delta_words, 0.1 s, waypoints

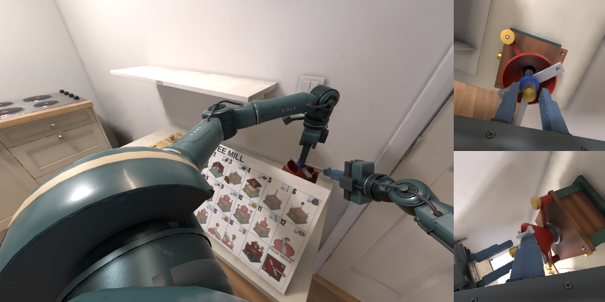R 336 366 409, -26 43 86, 8 90 -43, 0. L 273 347 472, 0 100 1, 50 -1 86, 30. Base. Head 57 34. Camera 554, 0 56 83, 100 0 0

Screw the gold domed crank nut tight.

R near 1 L right 0 ccw 9 close 30 B500500500 E499500
